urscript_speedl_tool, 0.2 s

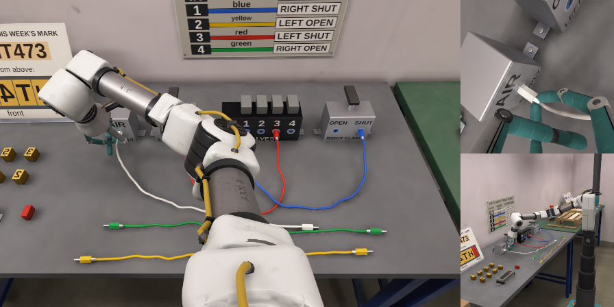R -342 693 616, 0 92 40, -1 40 -92, 34, tips 0 53 154, 8 3 199, -8 3 200. Base. Camera 1594, -1 78 63, 100 2 0

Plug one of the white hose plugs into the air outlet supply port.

speedl(in_tool([-0.002, 0.001, 0.001, 0.00, 0.00, 0.00]), a=5)
rq_move(208)
set_thumb([0.000, 0.000, 0.000])
set_index([0.000, 0.000, 0.000])
set_middle([0.000, 0.000, 0.000])
set_base([0.000, 0.000, 0.00])
